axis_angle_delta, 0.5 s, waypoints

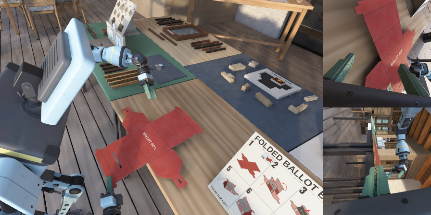R 356 -78 762, -7 99 8, -23 -10 97, 3. L 579 294 916, 27 -69 -67, -41 -71 57, 90. Base. Camera 439 -575 1587, 17 75 -64, 98 -16 8

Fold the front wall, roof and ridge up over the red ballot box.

right position: 1.0 0.4 -3.1; rotation: 0.37 -0.93 -0.03 10.8; gripper: 0.0
left position: 7.6 -0.5 1.6; rotation: -0.74 0.02 0.68 30.7
base: 0.0 0.0 0.0
